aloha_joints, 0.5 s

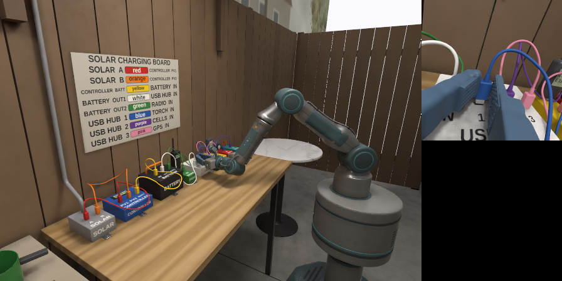R joints -41 47 103 -128 67 -24, 690 334 78, 99 -10 -6, -10 -99 2, 16. Torso joints 26. Base. Camera -176 1206 513, 65 -71 -27, -74 -67 0
[-0.715, 0.821, 1.799, -2.231, 1.173, -0.425, 0.18, 0.026, 0.000, 0.000, 0.000]

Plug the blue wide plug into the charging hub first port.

[-0.715, 0.857, 1.788, -2.239, 1.187, -0.405, 0.00, 0.026, 0.000, 0.000, 0.000]
